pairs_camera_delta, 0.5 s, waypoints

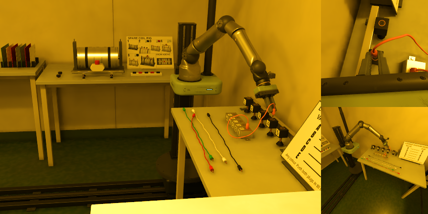R 546 13 1664, 24 93 -27, -92 13 -37, 13. Base. Camera 1545, 2 -94 -35

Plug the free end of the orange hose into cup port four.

position x=+0 y=+16 z=+7 grip=-13 | base forward=+0 left=+0 turn_left=+0.0
